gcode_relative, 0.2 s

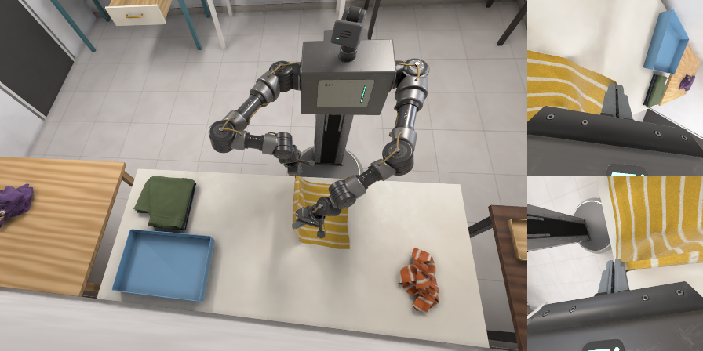R 361 -176 1012, -16 19 -97, 99 1 -16, 2. L 638 -175 1022, 18 -61 -77, -2 -79 62, 2. Base. Camera 979 -124 2270, -41 -15 -90, -10 99 -12

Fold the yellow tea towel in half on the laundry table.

T1 G91 G1 X0.4 Y-6.1 Z-5.1 A-0.4 B0.1 C0.2 S3.1
T2 G91 G1 X-0.3 Y-4.8 Z-5.8 A0.0 B0.0 C0.0 S2.9
